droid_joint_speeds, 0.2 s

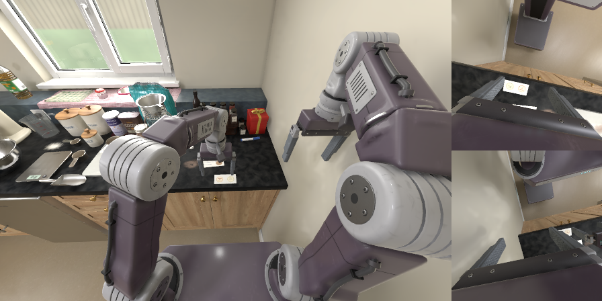R joints 14 0 76 0 104 -14, 320 -252 1278, 0 0 -100, 0 100 0, 110. L joints -26 22 88 0 70 26, 406 19 1097, 0 0 -100, 0 100 0, 110. Torso joints 693. Camera 22 -3 1608, 71 -2 -71, -3 -100 0

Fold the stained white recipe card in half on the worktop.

[0.00, 0.00, 0.00, 0.00, 0.00, 0.00, 0.00, 0.07, 0.14, -0.15, -0.04, -0.06, -0.01, 0.00, 0.000]
